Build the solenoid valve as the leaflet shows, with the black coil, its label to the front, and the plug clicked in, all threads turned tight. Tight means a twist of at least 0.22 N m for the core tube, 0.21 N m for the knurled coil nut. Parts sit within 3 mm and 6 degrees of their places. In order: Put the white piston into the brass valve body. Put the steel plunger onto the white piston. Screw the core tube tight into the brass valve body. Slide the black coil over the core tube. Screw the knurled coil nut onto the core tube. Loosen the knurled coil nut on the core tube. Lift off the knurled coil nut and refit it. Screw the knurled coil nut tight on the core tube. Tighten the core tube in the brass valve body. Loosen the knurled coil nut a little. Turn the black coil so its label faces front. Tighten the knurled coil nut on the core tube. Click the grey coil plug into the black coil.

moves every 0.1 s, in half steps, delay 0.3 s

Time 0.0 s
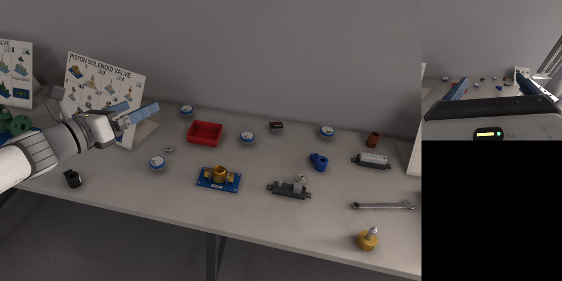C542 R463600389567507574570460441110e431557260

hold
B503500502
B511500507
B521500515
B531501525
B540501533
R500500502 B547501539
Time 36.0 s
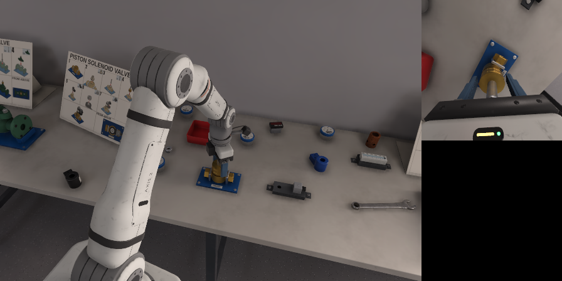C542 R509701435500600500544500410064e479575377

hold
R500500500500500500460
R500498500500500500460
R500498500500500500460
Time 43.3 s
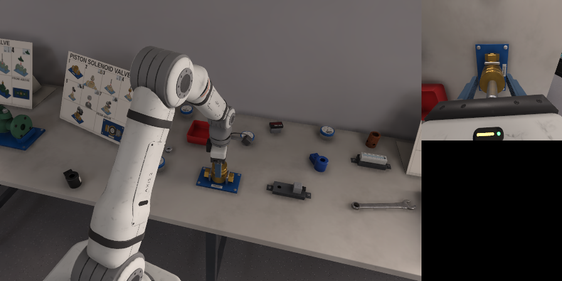C542 R509701435501600500494500400064e479576377

R500500500500432500500
R500500500500474500500
hold
R500500500500500500460
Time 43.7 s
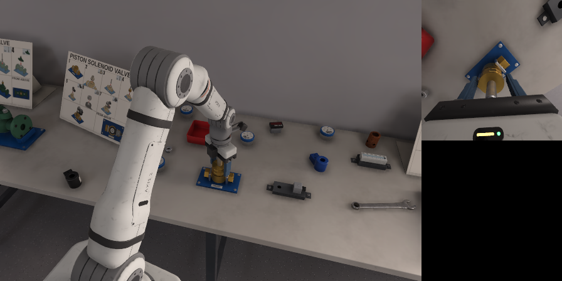C542 R509701435501600500568500426064e479575377

R500500500500500500460
R500500500500500500460
hold
R500498498500500500460
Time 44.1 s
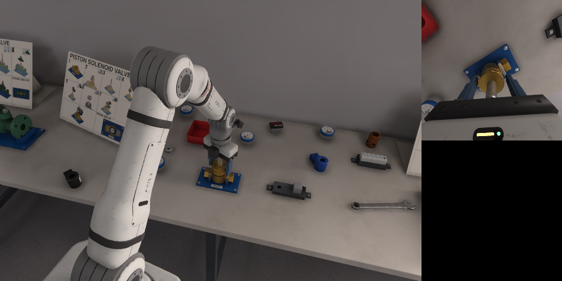C542 R509701435501600500576500435064e479575377

R500498498500500500490
R500498498500500500490
R500498498500500500490
hold
hold
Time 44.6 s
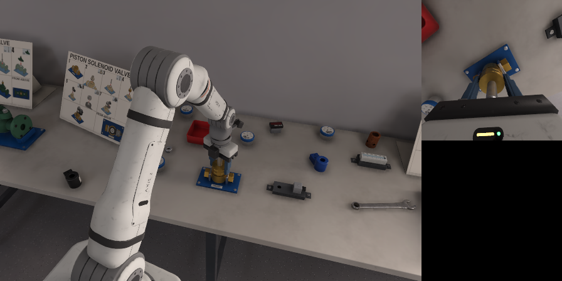C542 R509701435501600500576500435053e479575377

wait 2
R500498498500546500505
R500500498500592500500
R500500498500614502500
R500500498500614502500
R500500500502614502500
R500500500502614500500
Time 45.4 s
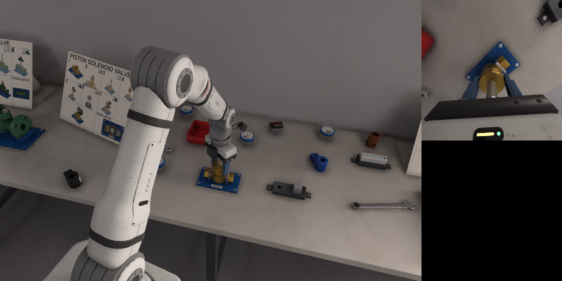C542 R510701435501600500552500414053e479576377

R500500500502614500500
R500500502502614500500
R500500502502614500500
R500500502502614500500
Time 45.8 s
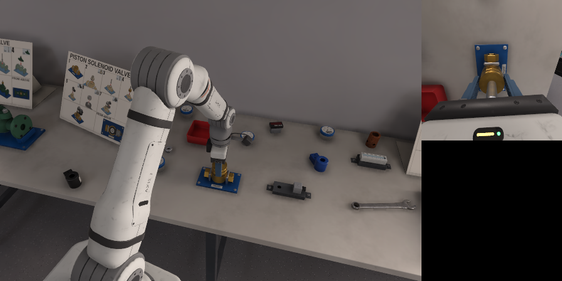C542 R510701435501600500472500404053e479576377

R500500502502612500500
R500500502502612500500
R502500504504614500500
R502500504504614500500
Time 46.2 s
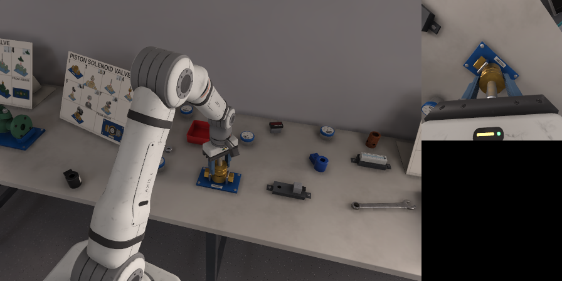C542 R509701435500600499411500455053e479576377

R502500504502614500500
R504500504502614500500
R504500502502614500500
R504500502502614500500
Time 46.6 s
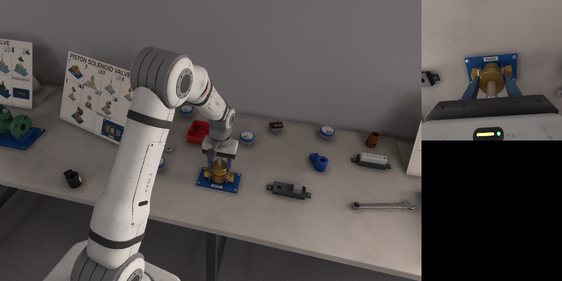C542 R509701435500600500406500534053e479576377

R504500502502614500500
R504500502502614500500
R506500502502614500500
R506500500502614500500
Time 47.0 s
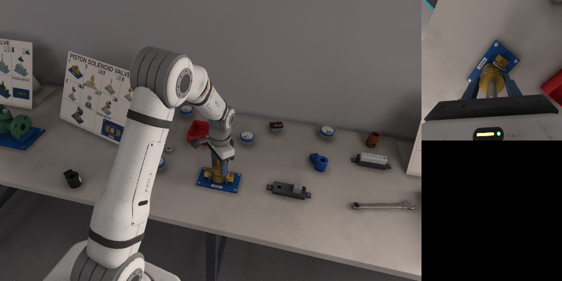C542 R509702435500600499461501592053e479576377

R506500500502614500500
R506500500502614498500
R504500498502614498500
R504500498502614498500
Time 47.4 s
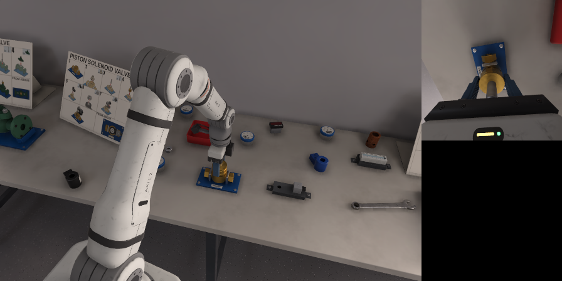C542 R509702435500600499541501591053e479576377

R504500498500614498500
R504500498500606498511
R502500498500568498500
R502498498500528498500
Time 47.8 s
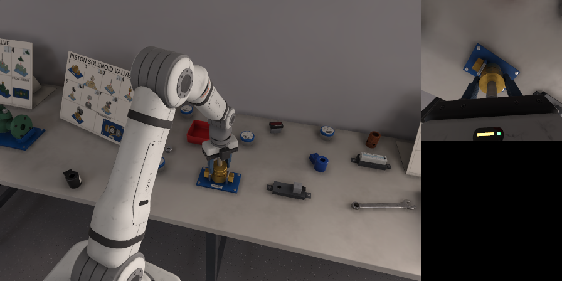C542 R509702435500600500595500532053e479576377

hold
R500500500500492500500
R500500500500454500500
R500500500500416500500
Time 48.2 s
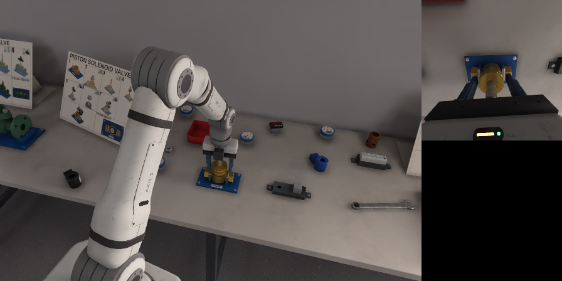C542 R509702435501600500598499481064e479576377

R500500500500396500500
R500500500500394500500
R500500500500392500500
R500498498500392498500
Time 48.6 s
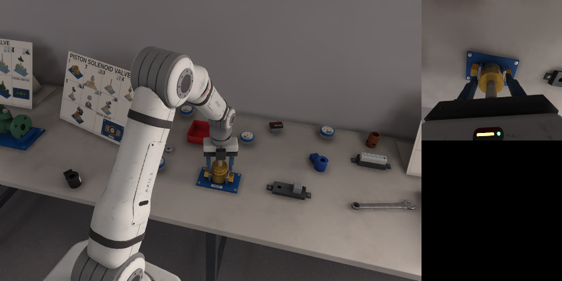C542 R509702435501600500599499511064e479576377

R500498498500392498500
R500500500498392500500
R500500500498392500500
R500500500500392500500
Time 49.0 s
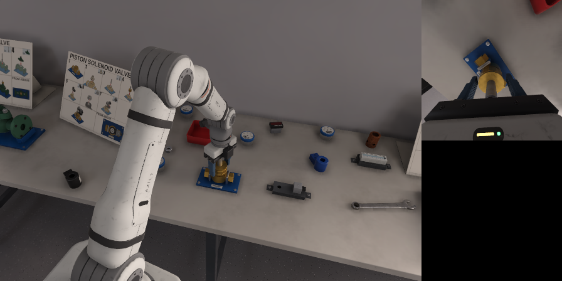C542 R510702435501600500563499578064e479576377

R500498500500392500500
R500500500500394498500
R500500500500394498500
R500500500498392500500
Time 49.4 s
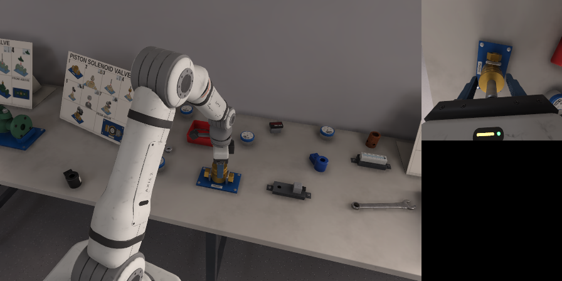C542 R509702435500600500490500599064e479576377

R500498500498392500500
R500500500500400500500
R500500498500436500500
R500500498500474500500
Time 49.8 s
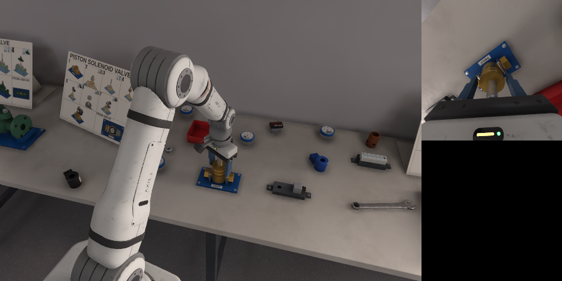C542 R509702435501600500423500564064e479576377

hold
R500500500500500500495
hold
hold
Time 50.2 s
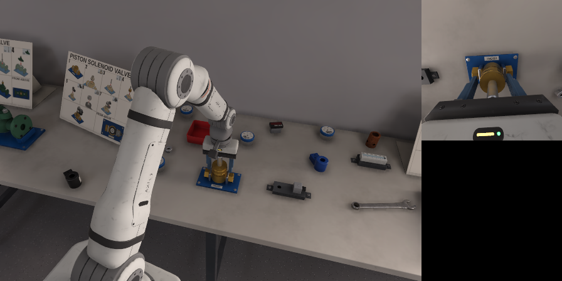C542 R510702435500600500402500521064e479576377

hold
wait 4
R500498500500500500495
hold
R502498500500500498495
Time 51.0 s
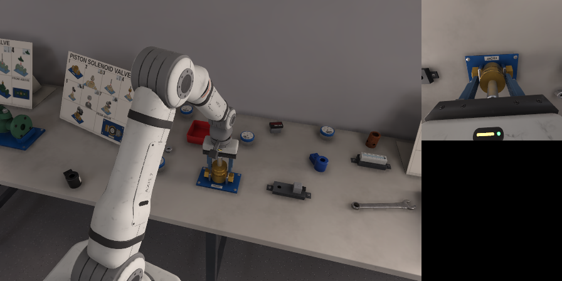C542 R510702435500600500402500521059e479576377

hold
R502500500
hold
R502500500500500500495
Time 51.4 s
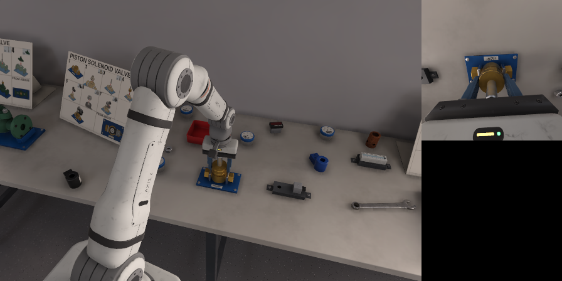C542 R509702435500600500402500521054e479576377

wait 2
R502500500500544500500
R502500500500588500500
R502500500500610500500
R502500500502612500500
R502500500502612500500
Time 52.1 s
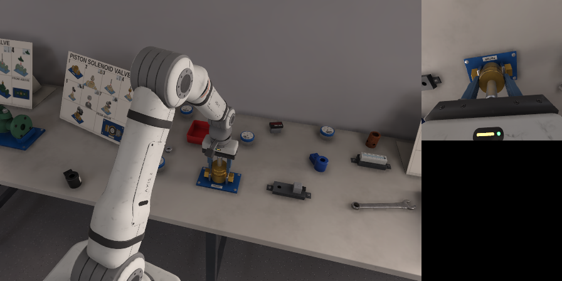C542 R509702435500600500408500540054e479576377

R502500500502612500500
R502500500502610502500
R502500500502610502500
R502500500502612500500
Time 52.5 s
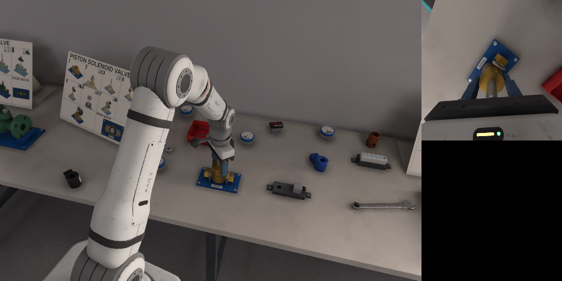C542 R509702435501600500464501593054e479576377

R502500500502612500500
R502500500502612500500
R502500500502604500500
R502500500502566500500
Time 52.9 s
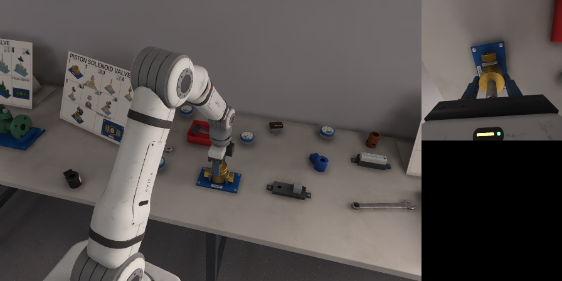C542 R509702435500600499542500591054e479576377

R502500502502528498500
hold
hold
R502500502500524500500
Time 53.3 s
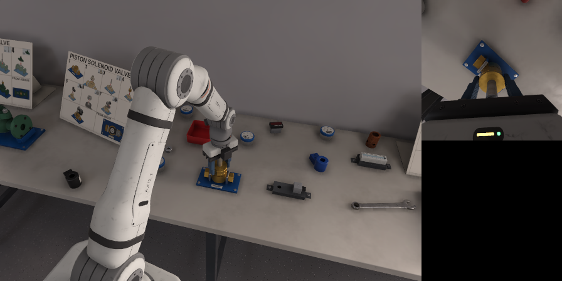C542 R509702435500600500585500553054e479576377

R502500502500544500500
R502500502502536500500
R502500502502514500505
hold
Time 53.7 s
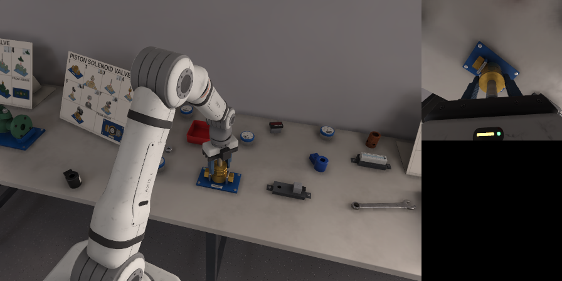C542 R509702435500600499590500543053e479576377

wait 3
R502498502500524498500
R502498502500544500500
R502498502502536500500
hold
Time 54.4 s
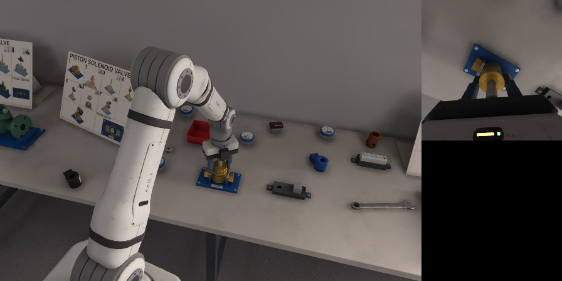C542 R509702435500600500594500533053e479576377

R502498502500506498500
hold
hold
R502500502502504500514
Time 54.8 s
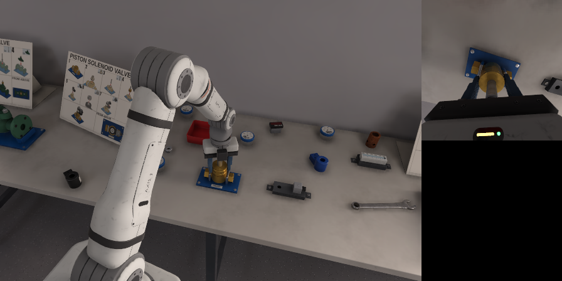C542 R509702435500600500599500514054e479576377

hold
hold
hold
hold
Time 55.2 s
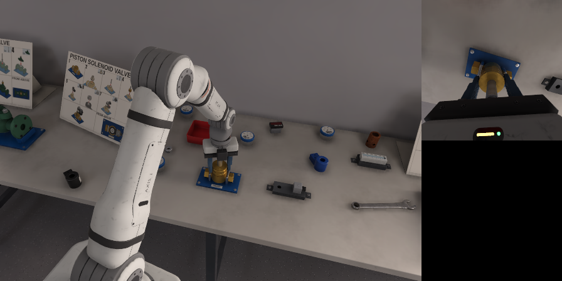C542 R509702435500600500599500513054e479576377

hold
R500480500500500500511
R500456500
R498430500
R498418500
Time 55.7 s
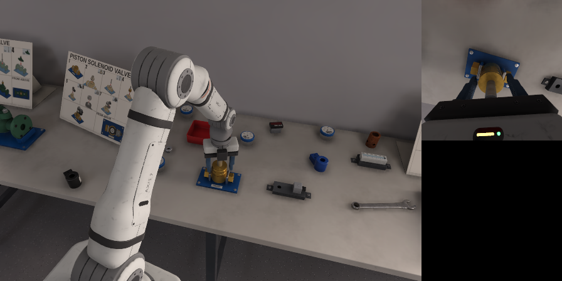C542 R510702435500600500599500512068e480576377

R494416504502498500500
R488426510504496502500
R475444519508490506500
R457462526514484507500
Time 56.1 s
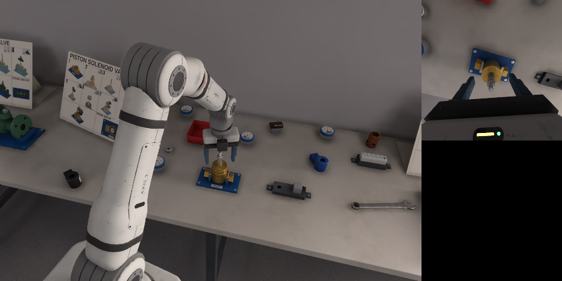C542 R509689435500600501599500512079e476571371

R431476527516478511500
R409480522519474515500
R394488514519472517500
R388494506517472519500
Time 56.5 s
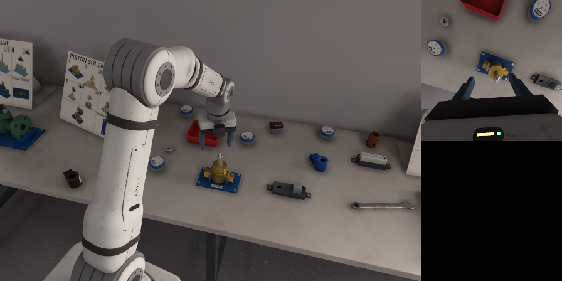C542 R504677439497600507598502519079e472566365

R386500500515472519500
R384504495515470519500
R384508491515470517500
R385510488515472517500
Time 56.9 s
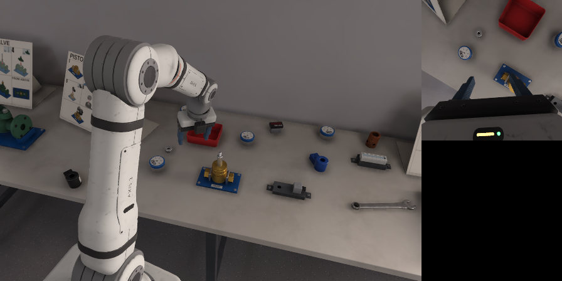C542 R483674442484597517592509538079e466563361

R387514488515474515500
R387516486515474513500
R387518484513472514500
R387520482513472514500
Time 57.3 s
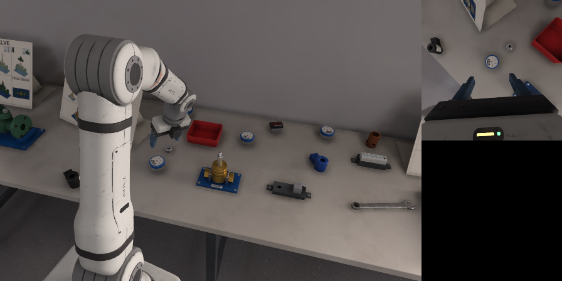C542 R459675441468592522581515557079e460562358

R389522482512474512500
R391524480512474510500
R391526480512474508500
R393528480512474506500
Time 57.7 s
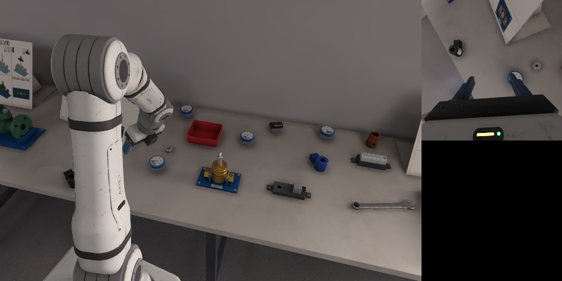C542 R436679438455586523567515573079e455562359

R393530478512474506500
R395534478512474504500
R399538480512476504500
R405538482510478502500
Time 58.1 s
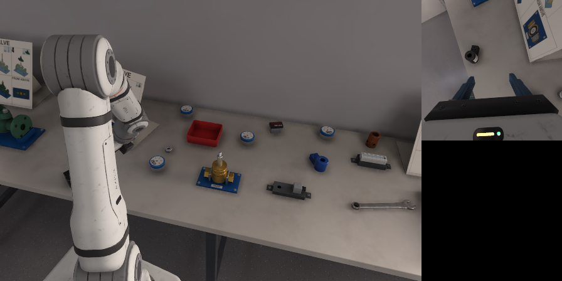C542 R413684434447582521551511585079e448563363

R421536485508482500500
R439532488508486500500
R458528492506490500500
R470524493504492500500
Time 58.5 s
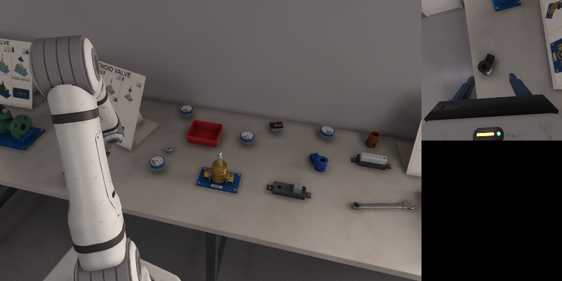C542 R392692430442580518535504593079e439567369

R482514497
hold
R500500500
hold
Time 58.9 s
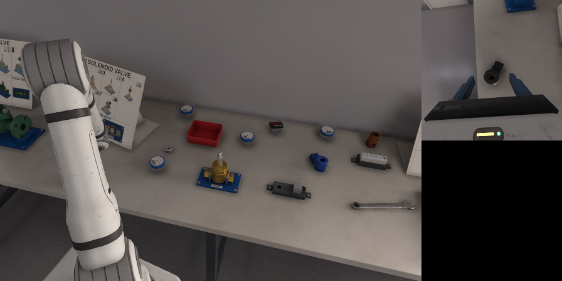C542 R382698428441579517527500596079e433571374

R500504500
R500516502
R498528502500500500482
R492536504
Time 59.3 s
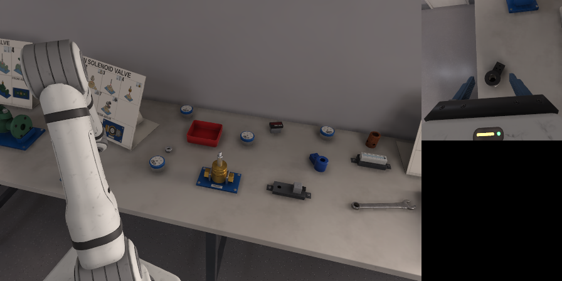C542 R381699428441579517527500596079e432571374

R486536505
R484530505
R488524502
R494512500
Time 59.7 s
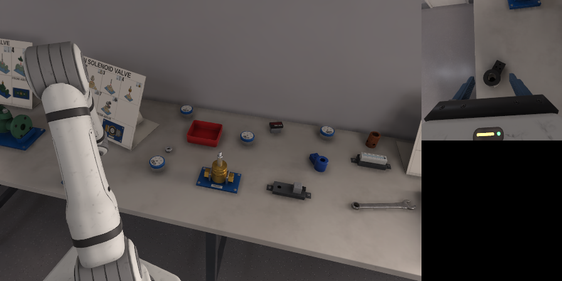C542 R381704429441579517527500596076e430574378

R498504500
hold
R500500500500502500460
R500500500500502500460
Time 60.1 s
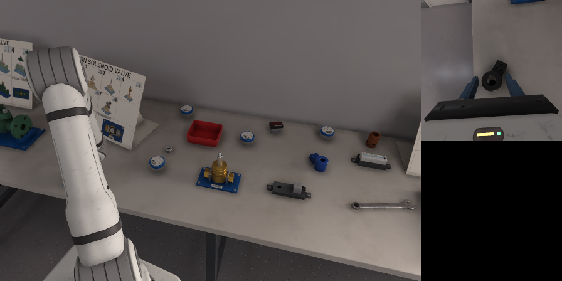C542 R378709429441579516527500596061e428578382

R500498500500500500460
R500498500500500500460
R500500500500500500460
R500500500500500500490
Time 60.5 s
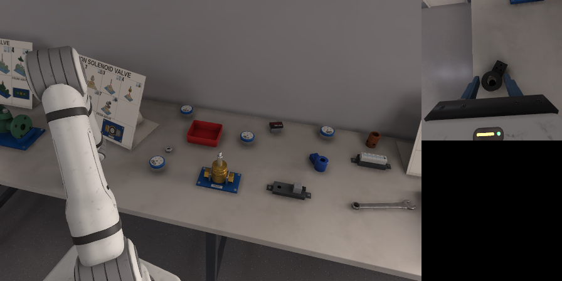C542 R378709429441579517528500596051e427578382

R500500500500500500490
R500500500500500500490
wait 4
R502486500502496500500
R504472500506490498500
R510462500514480495500
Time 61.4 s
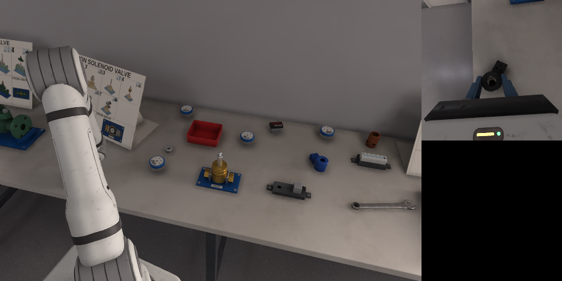C542 R378709429441579517527500596042e428578382

R514462497518474495500
R518464499520470493500
R522466499522468491500
R526466499522468491500
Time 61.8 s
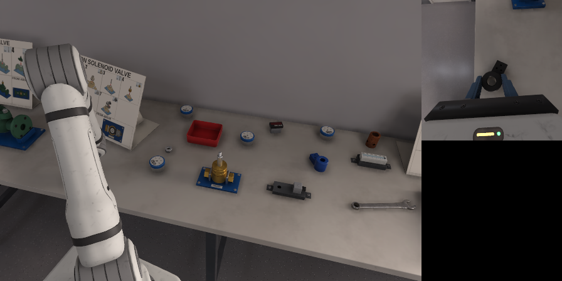C542 R379704429441579516520495598042e429575379

R528468499522468491500
R530470501522468491500
R532472501522468489500
R534474501522468489500
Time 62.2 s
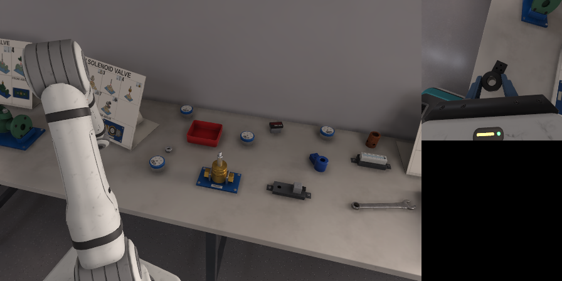C542 R384697429442580515497480598042e434570374

R536476499520468487500
R536476501520468487500
R536476501520468487500
R538478501520468487500
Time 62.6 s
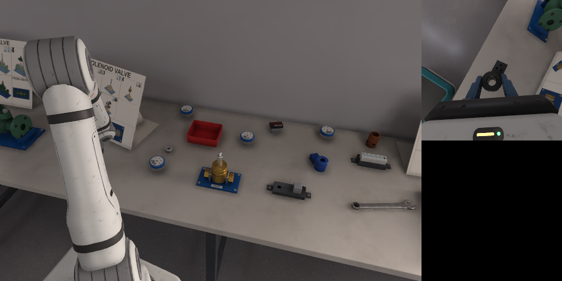C542 R390691429445582514473466590042e438567369

R540480500519468485500
R540480500519468485500
R540482500517468485500
R540482500517468485500
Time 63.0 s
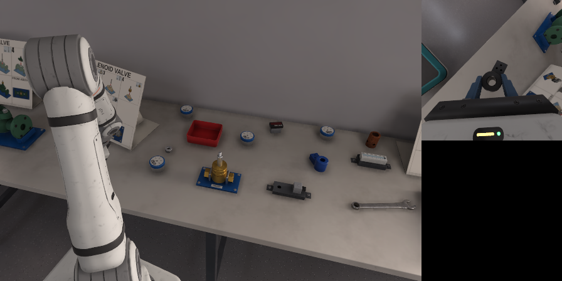C542 R398687429449585514449458575042e441564364

R542482500517468483500
R542484500515468483500
R542484500515468481500
R542486500515468481500
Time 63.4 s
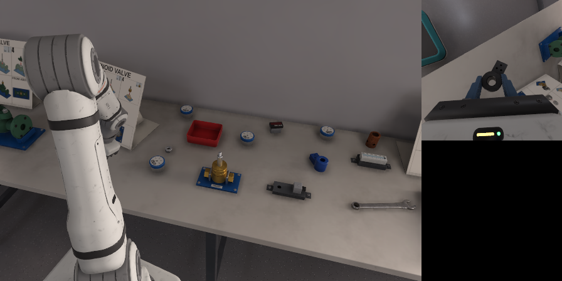C542 R406683430455588514429456555042e444562359

R542486500515468481500
R544486500513468481500
R544486500511468482500
R544486500511468480500
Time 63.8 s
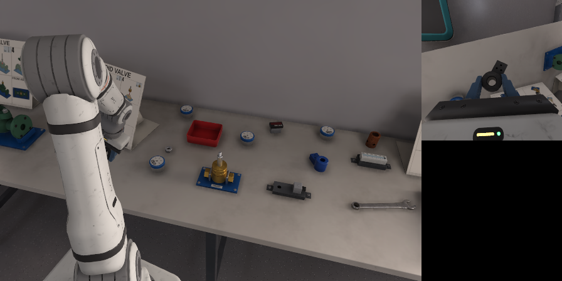C542 R415680430464592515414461531042e446560355

R542488500511466480500
R544488500509466480500
R546488502509468480500
R546488502509468480500
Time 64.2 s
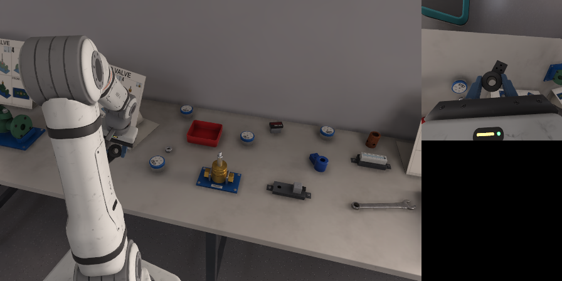C542 R425677430473595515404472507042e448559351

R544488500507468478500
R544490500505468478500
R546490500505468478500
R546490500505468478500
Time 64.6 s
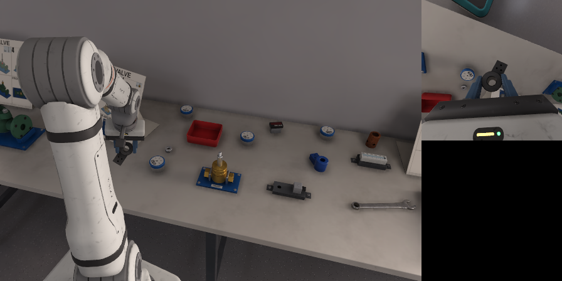C542 R434675430483597516403486481042e449558348

R546490500503468478500
R544490500501468476500
R546492502501468476500
R546492500499468476500
